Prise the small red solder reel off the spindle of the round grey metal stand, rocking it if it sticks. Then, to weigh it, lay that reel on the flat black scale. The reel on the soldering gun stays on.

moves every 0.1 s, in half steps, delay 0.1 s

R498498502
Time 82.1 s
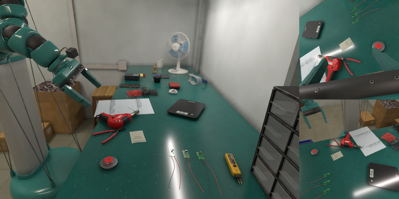C521 R452553400566574513493523403110e359520411

R500504498500502502500
R505516491497506506500
R511534479496510512500
R515550468496516516478
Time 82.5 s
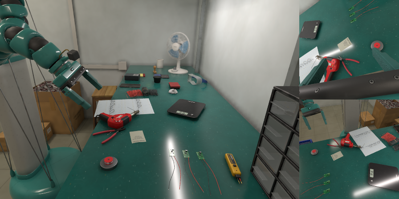C521 R453555399565575512491523403110e360520411

R518564458493522519500
R521574453491524523460
R520578450490526527471
R520576450490528527484
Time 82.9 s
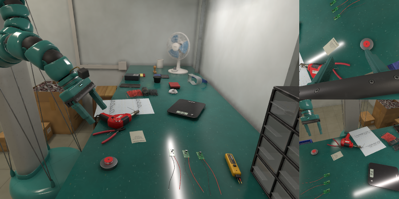C521 R457568391555583501476517404076e371520413

R517568456488528525500
R514558462489524521500
R508544471489520517500
R503532480490516513500
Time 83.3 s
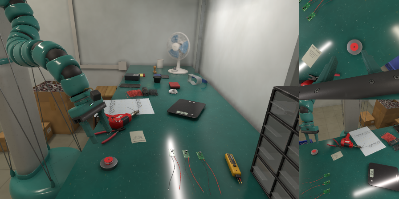C521 R461583381540591488457507410060e389521419

R499518490493510507500
R498504498495504503500
hold
hold
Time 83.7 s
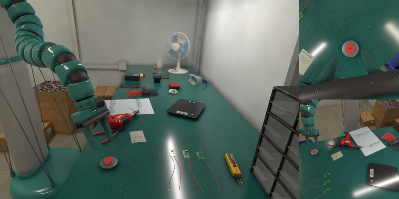C521 R462589378533593482451501413060e395521422

R498498500
R500502500
R505516495e520508503
R509532491500500500490e531512507
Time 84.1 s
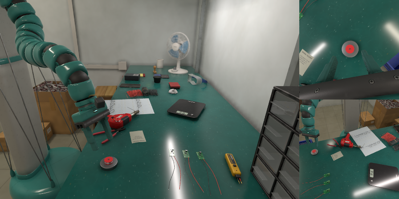C521 R462589378533593481450500413060e396521423

R513544492
R515548492500500500486
R515542494498500500500
R510530498498500500485
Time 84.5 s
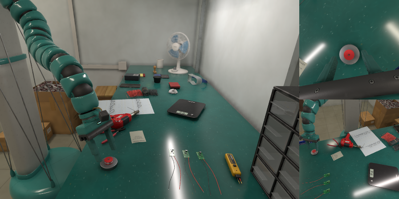C521 R465598376533593482450501413060e405523424

R504520499
R504512501
hold
hold
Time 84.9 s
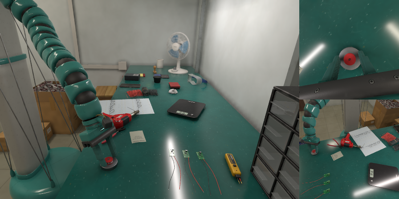C521 R467604375533593482450500413045e411522425

hold
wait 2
R498496502
R495494503
hold
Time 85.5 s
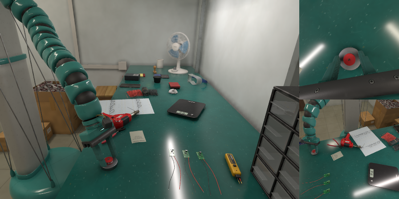C521 R467604375533593481450500413045e411522425

hold
hold
R498500502500500500495
R500500502500500500460
R500498502500500500460
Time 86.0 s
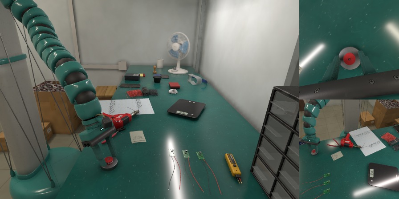C521 R467604375533593481450500413045e410522425

R498496502500500500460
R498496502500500500472
hold
R498494502
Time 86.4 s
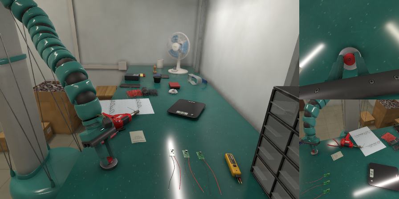C521 R467604375532593482450500413027e411522425

R498490502
R498488502
R498484502
R498482502
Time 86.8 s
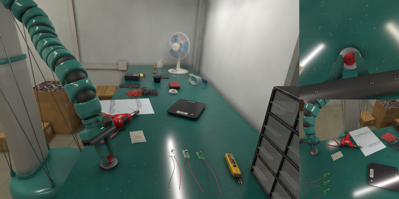C521 R467602375532593482450500413027e410522425

R497484504
R497490504
hold
hold
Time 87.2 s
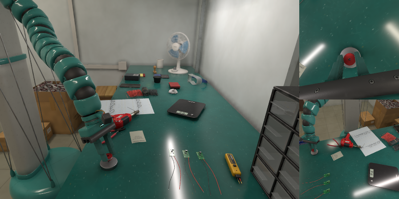C521 R467600375532593481450500413027e409521425

R499482504
R503464509
R511446520498492498500
R525438538499486496500
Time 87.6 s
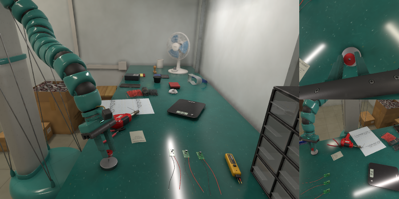C521 R468595376533593481451500413027e408520425

R534442560500480498500
R547446576501476496500
R552458585501476496500
R557468589501476494500
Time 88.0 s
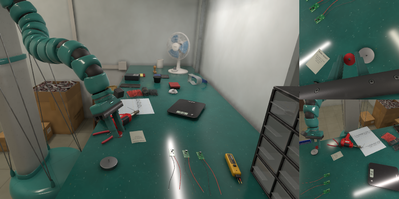C521 R475585386536592485462500407027e404519427

R561474594501476494500
R559480594501476496500
R559486594501474496500e537506534
R559490596501474496500e539508538
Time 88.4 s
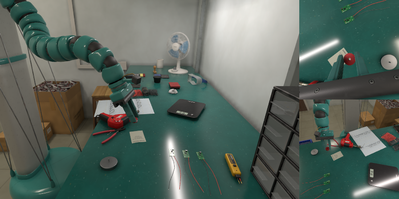C521 R487579405541591491479501402027e409519433

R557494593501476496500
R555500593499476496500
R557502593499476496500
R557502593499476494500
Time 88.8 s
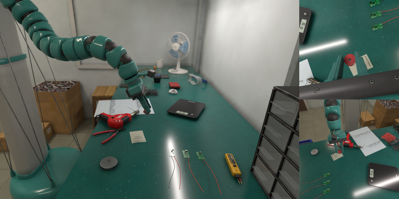C521 R501579427545589500499501400027e418520442

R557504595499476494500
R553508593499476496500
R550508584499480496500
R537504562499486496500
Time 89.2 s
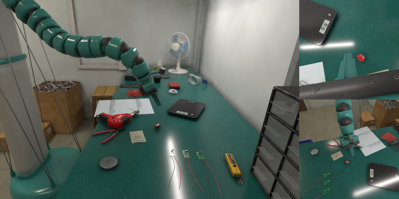C521 R512581444546588507515500401000e428518454

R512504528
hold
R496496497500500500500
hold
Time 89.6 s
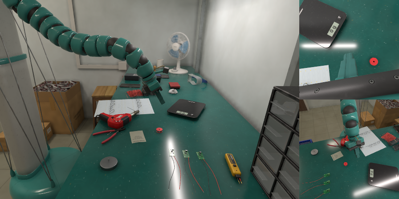C521 R517582452547588510521500402000e432517459

R500498502
R498498502500500500535
R492504489500502500500
R484512469500506502540
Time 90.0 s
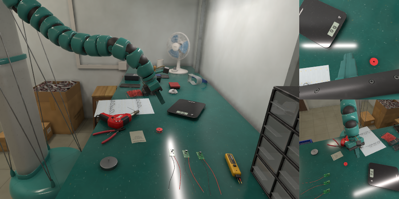C521 R517582452547588510521500402000e432516459

R475524452499510504540
R468530441499512504540
R467534438499514504540
R468530441499514504540
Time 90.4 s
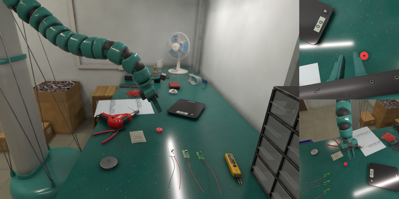C521 R512587443546589507515500401021e431518455

R475522452497510504500
R481516465498508502500
R489508482
hold
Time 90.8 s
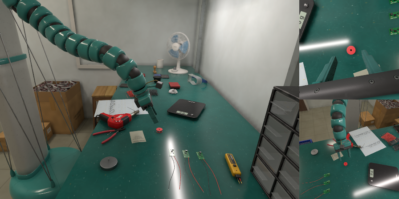C521 R507592432544590503507500400061e429518451

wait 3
R498496502
hold
Re502504498
Re502508498
